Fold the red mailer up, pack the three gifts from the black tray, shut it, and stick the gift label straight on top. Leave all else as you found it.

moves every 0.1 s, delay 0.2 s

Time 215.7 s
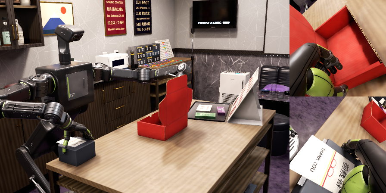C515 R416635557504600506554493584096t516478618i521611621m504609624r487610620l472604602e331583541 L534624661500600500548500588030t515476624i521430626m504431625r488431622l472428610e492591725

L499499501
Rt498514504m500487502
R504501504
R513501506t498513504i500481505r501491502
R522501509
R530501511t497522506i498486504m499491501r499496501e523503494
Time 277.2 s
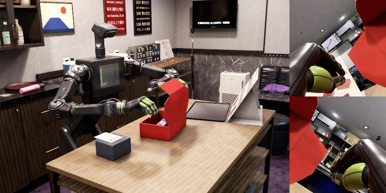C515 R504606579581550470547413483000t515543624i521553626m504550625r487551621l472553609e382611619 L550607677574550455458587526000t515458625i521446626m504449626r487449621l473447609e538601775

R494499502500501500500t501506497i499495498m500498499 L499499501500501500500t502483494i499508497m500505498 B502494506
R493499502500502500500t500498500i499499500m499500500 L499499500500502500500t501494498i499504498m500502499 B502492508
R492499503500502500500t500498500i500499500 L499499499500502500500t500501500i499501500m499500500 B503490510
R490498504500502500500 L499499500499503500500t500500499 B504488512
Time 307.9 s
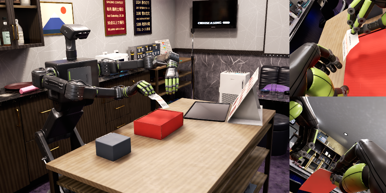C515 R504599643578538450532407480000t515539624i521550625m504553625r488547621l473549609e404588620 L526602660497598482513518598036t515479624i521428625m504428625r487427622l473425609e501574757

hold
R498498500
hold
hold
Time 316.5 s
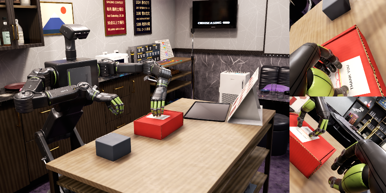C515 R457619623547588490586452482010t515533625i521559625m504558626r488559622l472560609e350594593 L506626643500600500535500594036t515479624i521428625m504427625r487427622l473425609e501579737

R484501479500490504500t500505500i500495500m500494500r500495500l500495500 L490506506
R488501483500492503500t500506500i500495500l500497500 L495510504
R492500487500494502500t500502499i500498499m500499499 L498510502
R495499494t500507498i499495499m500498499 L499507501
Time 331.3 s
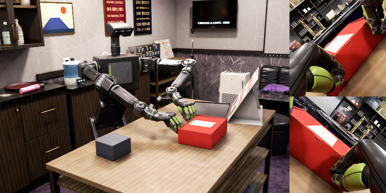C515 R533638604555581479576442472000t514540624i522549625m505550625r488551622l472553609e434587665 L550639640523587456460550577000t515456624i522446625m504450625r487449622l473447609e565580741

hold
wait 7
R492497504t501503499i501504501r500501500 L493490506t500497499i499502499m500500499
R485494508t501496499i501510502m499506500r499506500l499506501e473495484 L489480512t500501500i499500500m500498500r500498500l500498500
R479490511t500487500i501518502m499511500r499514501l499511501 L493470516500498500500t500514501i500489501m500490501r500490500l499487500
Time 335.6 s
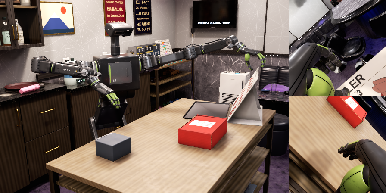C515 R442618652508600497593491465096t515488623i521606624m504606625r487606622l472604602e342562677 L660577697528594481421534551046t515484624i521423625m504423625r487423622l473420609e571560765

R498499501
L499502500
L500510500
L501516500
L501517501e501506506
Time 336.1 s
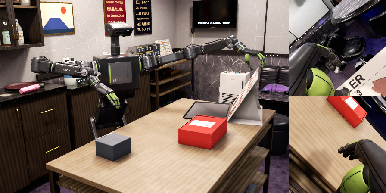C515 R442618652508600497593491465096t515488623i521606624m504606625r487606622l472604602e342562677 L660578696528594481421534551046t515484624i521423625m504423625r487423622l473420609e571561765

L499516500e501504507
L498515501
L498511501
L499504500
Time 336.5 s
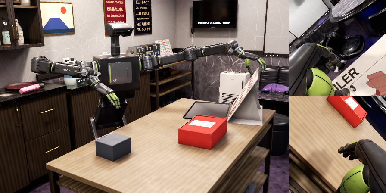C515 R442618652508600497593491465096t515488623i521606624m504606625r487606622l472604602e342562677 L661585696528594481421534551046t515484624i521423625m504423625r487423622l473420609e572562767

hold
hold
Lt500494500i500505500m500505500r500506500l500506500
hold
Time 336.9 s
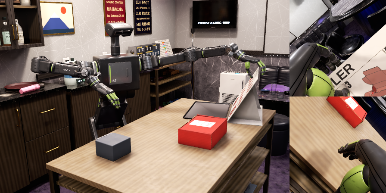C515 R442618652508600497593491465096t515488623i521606624m504606625r487606622l472604602e342562677 L661589696528594481421534551046t515484624i521423625m504423625r487423622l473420609e573564768

Lr500506499l500506500
Lt500496500i500504500m500505500r500506499l500506500
Lt500497500i500504500r500506500l500505500
Lt500497500i500504500m500504500l500505500
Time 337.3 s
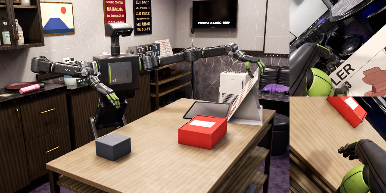C515 R442618652508600497593491465096t515488623i521606624m504606625r487606622l472604602e342562677 L661588696528594481421534551036t515478624i521427625m504428625r487428622l473426609e573564768

Lt500496500i500504500m500505500r500505500l500505500
Lt500496500i500504500r500506500l500505500
Lt500496500i500504500m500505500r500506500l500504500
Lt500501500i500504500m500505500r500505500l500505500
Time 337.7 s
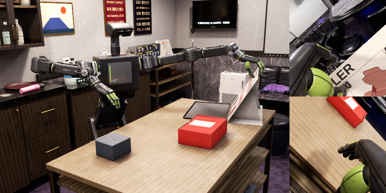C515 R442618652508600497593491465096t515488623i521606624m504606625r487606622l472604602e342562677 L661588696528594481421534551028t515475624i521432625m504432625r487435622l473432609e573564768

Lt500501500i500504500m500505500r500506500l500504500
Li500504500m500505500r500506500l500504500
Li500505500m500505500r500506500l500504500
Li500505500m500505500r501505500l500504500
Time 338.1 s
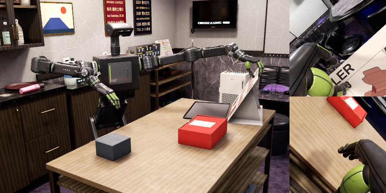C515 R442618652508600497593491465096t515488623i521606624m504606625r487606622l472604602e342562677 L661588696528594481421534551021t515474624i521437625m504439625r487443622l473438609e573564768

Li500505500m500505500l500504500
Li499500500m500505500l500504500
Lm500505500l500504500
Lt500490498i500505498m500500499
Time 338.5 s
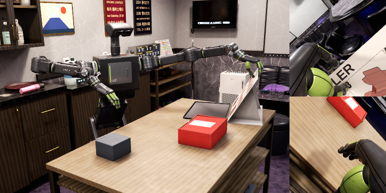C515 R442618652508600497593491465096t515488623i521606624m504606625r487606622l472604602e342562677 L661588696528594481421534551016t515474624i521441626m504445625r488448622l473442609e573564768

Lt501483496i500510497m500501498l500501500
L498499501500499499500t502478494i500512496m500502498l501502500
Lt502481494l501502499
Lt501481494i499513496m500503499r500502500l501504499
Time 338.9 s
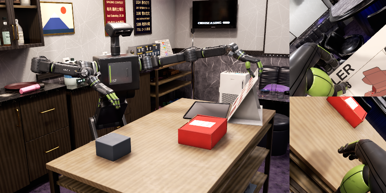C515 R442618652508600497593491465096t515488623i521606624m504606625r487606622l472604602e342562677 L661588696528594481421534551011t515471624i521442625m504448624r488449622l472445609e573564768

hold
hold
hold
L493496503
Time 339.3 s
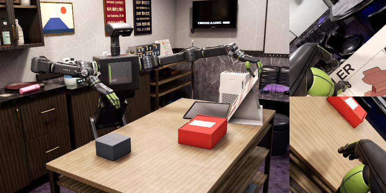C515 R442618652508600497593491465096t515488623i521606624m504606625r487606622l472604602e342562677 L661588696528594482421534551009t515470624i521442626m504449624r488450622l472445610e573564768

L486493506499500497500
L482492507499500496500
L481492508499500497500
L481492508499500497500l502504499
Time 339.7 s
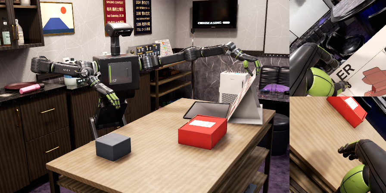C515 R442618652508600497593491465096t515488623i521606624m504606625r487606622l472604602e342562677 L657586698530594481421535550007t515469624i521443625m504449624r488451622l472445610e573563773

L481493507499500497500
L481493507499500497500t500484495i500513495m501505498r500502500
L481492508499500497500
L480492508499500497500
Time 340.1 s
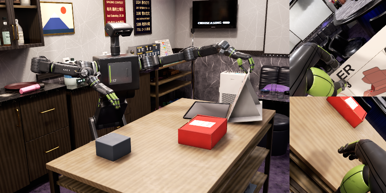C515 R442618652508600497593491465096t515488623i521606624m504606625r487606622l472604602e342562677 L649583701533592480423539550004t516466623i521445625m504450624r488451622l473447609e573565784

L479493508499500497500
L478493508499500497500t500483495i498509497m500503499
L478494508499500497500
L477494508499500497500
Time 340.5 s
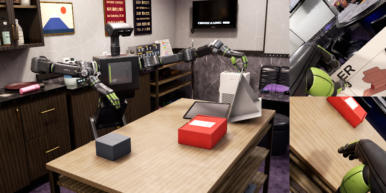C515 R442618652508600497593491465096t515488623i521606624m504606625r487606622l472604602e342562677 L641580704537591479424542549002t516466623i522447624m505451623r488453622l473448609e573568792

L477494508499500498500t501484495i500510497m500505498
L477493508499500498500t501486495i500509497
L479490507499501497500t501484495i500510497m500506497l499500500
L483482505
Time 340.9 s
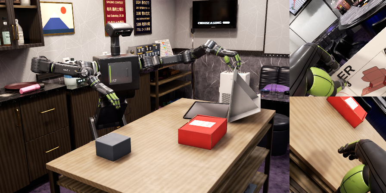C515 R442618652508600497593491465096t515488623i521606624m504606625r487606622l472604602e342562677 L632579708540589478425546548000t516465624i521448625m505451624r488452622l474449609e572572798

L488474503t501483494i499509497m500507497r500501499
L493472501500500499500t501482494
L497474500
L498484500i500510496r500502499
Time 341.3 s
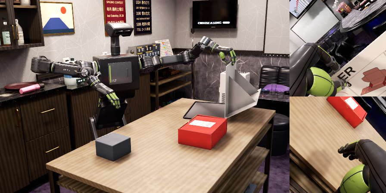C515 R442618652508600497593491465096t515488623i521606624m504606625r487606622l472604602e342562677 L626571710542588476427548549000t515465624i520449625m504452625r488452622l472449609e571573801

hold
hold
L488497502
L475497503500501500500
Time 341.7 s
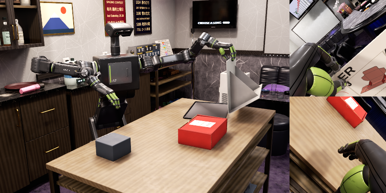C515 R442618652508600497593491465096t515488623i521606624m504606625r487606622l472604602e342562677 L626566710542588477427548549000t515465624i521449625m504452625r488453621l472449609e571570799

L464496503500502501500
L456496504501502501500m501507495
L452496505501503501500
L452497504501503502500
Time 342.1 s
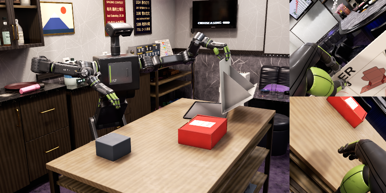C515 R442618652508600497593491465096t515488623i521606624m504606625r487606622l472604602e342562677 L612566711541588476428547551000t516465624i521450625m504453625r488453621l472449609e571572802

L452497504501503502500
L452497502501503501500
L451497500501502502500e500490497
L451497497501502502500e501485493
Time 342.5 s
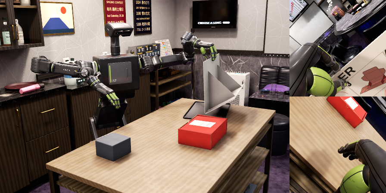C515 R442618652508600497593491465096t515488623i521606624m504606625r487606622l472604602e342562677 L594565714538589476429545554000t516465624i521450625m504453624r488454621l472449609e571573803

R499499500 L452497494501503501500e501482489
L453498490502503502500e501476483
L454497485502503502500e500470477
L455497482e499468474
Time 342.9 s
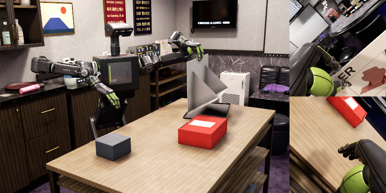C515 R442618652508600497593491465096t515488623i521606624m504606625r487606622l472604602e342562677 L573565713535590476430543557000t516465624i521450625m504453624r488454621l472449609e571567800

L457498479501502501500e497467470
L458498476501503501500e494467466
L460498473501503501500t500481493m501508496e491467463
L461498471501503502500e488469461
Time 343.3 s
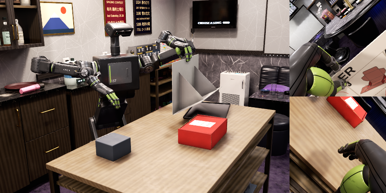C515 R442618652508600497593491465096t515488623i521606624m504606625r487606622l472604602e342562677 L554565705533591477431540560000t516465624i521450625m504453624r488454621l472449609e570554789

L463498470e486472460
L464499469500502501500e483475459
L465499468500502501500m503508495e481478460
L466498468500502501500e479481460
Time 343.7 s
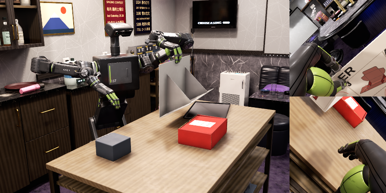C515 R442618652508600497593491465096t515488623i521606624m504606625r487606622l472604602e342562677 L537565693530593477432538563000t515465624i521450625m502453624r488454621l472449609e564540772

L468498467501503501500e478485461
L468498466e477488462
L468499466500502500500e475491463
L469499467500502501500e474493465
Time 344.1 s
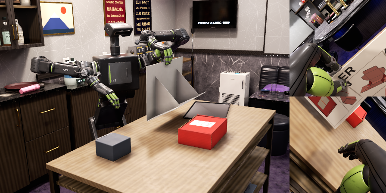C515 R442618651508600497593491465096t515488623i521606624m504606625r487606622l472604602e342562677 L522565678528593478434535566000t516465624i521450625m506453624r488454621l472449609e554532755

L469498467500502501500e473495467
L469498467500502501500e472497468
L469499466500502500500e470500469
L471500467500502500500e470501471
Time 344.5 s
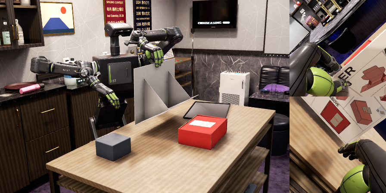C515 R442618651508600497593491465096t515488623i521606624m504606625r487606622l472604602e342562677 L508565663526594478435534568000t516465624i521450625m507453624r488454621l472449609e542528739

L474506472500502501500e475504475
L479511478i499508497r500500501e480507479
L489518488499501500500e490509486
L497521497i499507497r500502499e499509492
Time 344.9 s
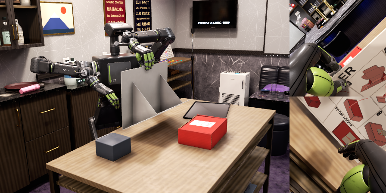C515 R441618651508600497593491465096t515488623i521606624m504606625r487606622l472604602e342562677 L495568649525595479436532570000t516465624i521450625m507453624r488454621l472449609e529529726

L501519501e503508495
L503515501e503507496
L509510496500500501500e505506498
L515506492501500502500
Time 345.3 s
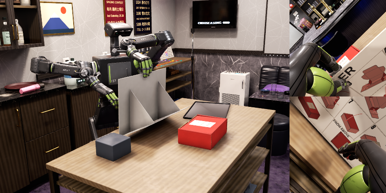C515 R442618652508600497593491465096t515488623i521606624m504606625r487606622l472604602e342562677 L493577647524594478437533570000t516465624i521450625m507453624r487455621l472449609e526533722

L520503489502500503500
L521503488502500503500
L522504488502500502500m499509494
L521504488501501502500
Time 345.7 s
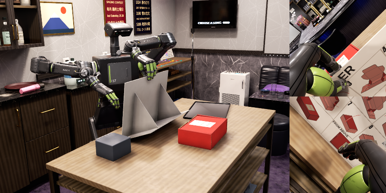C515 R441618652508600497593491465096t515488623i521606624m504606625r487606622l472604602e342562677 L499579643521596480436528571000t516465624i521449625m507453624r487455621l472449609e530536721

L518505489501500502500
L515505492501500502500i499510496
L513505493
L512506493501500501500
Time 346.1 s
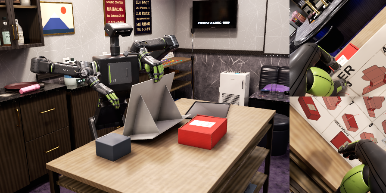C515 R442618652508600497593491465096t515488623i521606624m504606625r487606622l472604602e342562677 L507582637517597483435524572000t516465624i521448626m502453624r487454621l472449609e533540721

L512506493
L512507493500501501500e502503499
L512507493500501501500
L511507493501500500500t498482493i499513495r501502499
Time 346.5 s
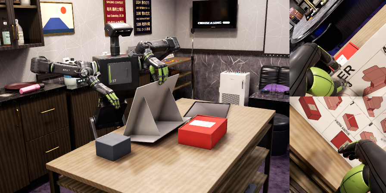C515 R442618652508600497593491465096t515488623i521606624m504606625r487606622l472604602e342562677 L513584633514598485434521572000t516465624i521446626m502453624r487454621l472449609e535543720

L511507493501500500500
L511507493500501501500
L507504496500501500500i499512496
hold
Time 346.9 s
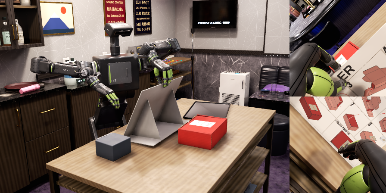C515 R441618652508600497593491465096t515488623i521606624m504606625r487606622l472604602e342562677 L518586629511599487433517573001t516465624i521446626m502453624r488454621l472449609e536545720

Li499515495
L499500502
L500501501t498486496i500512496m503508495
Lt499495499i500505499m501502499r500501500
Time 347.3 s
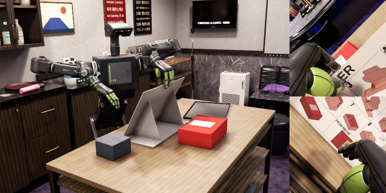C515 R441618652508600497593491465096t515488623i521606624m504606625r487606622l472604602e342562677 L519587629511599488434516573002t516466624i520444627m502453624r488454621l472449609e537546719

Lt500501500i500499500m499499500r500499500l500499500
Lt500503500i500496500m496497500r500496500l500496500
Lt500505500i500498499m498495500r500495500l499494500
Lt499513500i500488498m499481500r500482501l500483500
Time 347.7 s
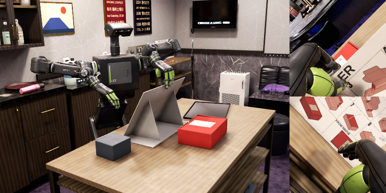C515 R442618651508600497593491465096t515488623i521606624m504606625r487606622l472604602e342562677 L519587628511599487434517573006t516467624i520440628m503452625r487453621l472448609e537546719

Lt499513500i501492496m500483501r500485501l500486500
Lt499509500i502489494m501487500r501489500l501491500
Lt499498500i501496497m502496500r500493499l500496500
Lt500494500i500500501
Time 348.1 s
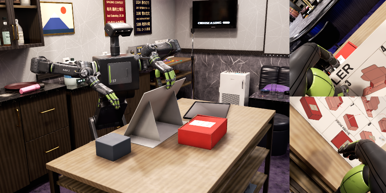C515 R441618651508600497593491465096t515488623i521606624m504606625r487606622l472604602e342562677 L519588628512598487434517573031t515479624i520433625m502435625r487437622l472433609e537546719

Lt500494500i500503502l500498500
Li500504501
hold
hold
